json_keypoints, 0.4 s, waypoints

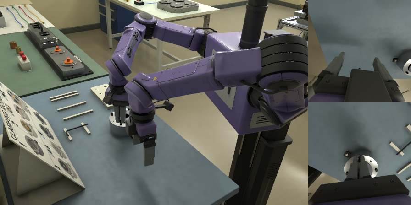R 490 -54 80, 0 0 -100, 92 -39 1, 8. L 458 177 118, 0 0 -100, 13 -99 0, 88. Base. Camera 593 786 680, -22 -82 -53, -97 25 2
{"right": {"points": [489.9, -53.9, 200.3, 477.3, -48.7, 80.3, 503.5, -59.8, 80.4]}, "left": {"points": [458.3, 176.9, 237.8, 464.9, 122.9, 117.8, 450.6, 230.3, 117.7]}, "base": [0.0, 0.0, 0.000]}

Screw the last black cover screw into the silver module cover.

{"right": {"points": [490.1, -53.7, 190.6, 481.5, -50.1, 70.6, 499.9, -57.9, 70.7]}, "left": {"points": [458.3, 176.8, 237.7, 464.9, 122.9, 117.8, 450.7, 230.3, 117.7]}}
